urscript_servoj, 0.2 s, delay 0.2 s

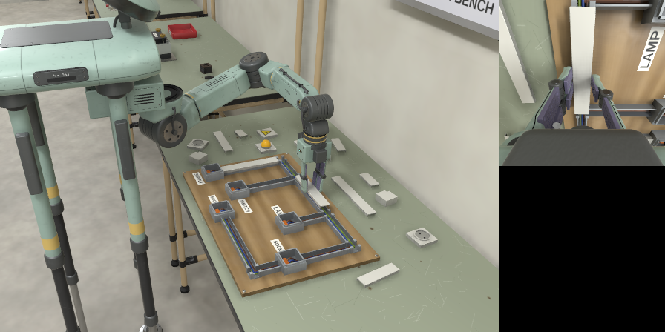R joints -24 105 83 111 -106 -91 0, 607 -246 57, 0 0 -100, -100 -4 0, 29. Torso joints 612. Base. Camera 50 -1383 876, 26 81 -52, 95 -31 0
servoj([-0.4271, 1.8295, 1.4535, 1.9306, -1.8579, -1.5875, 0.0068])
rq_move(194)
set_torso([0.612])
set_base([0.000, 0.000, 0.0000])

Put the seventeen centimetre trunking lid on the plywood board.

servoj([-0.4279, 1.8260, 1.4567, 1.9338, -1.8531, -1.5850, 0.0056])
rq_move(215)
set_base([0.000, 0.000, -0.0001])
